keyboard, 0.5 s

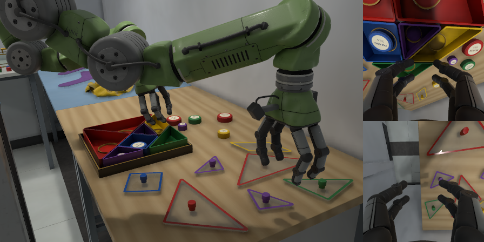R 182 309 540, 0 100 0, -46 0 89, 64, tips 18 -40 147, 18 40 147, -18 40 147, -18 -40 147. L -83 352 958, 29 96 1, 28 -9 96, 39, tips 18 27 147, 18 -27 147, -18 -28 147, -18 27 147. Base. Camera 444, -2 36 93, 100 5 0

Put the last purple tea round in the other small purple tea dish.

L> d38 f2 w53 k6 e47 j4
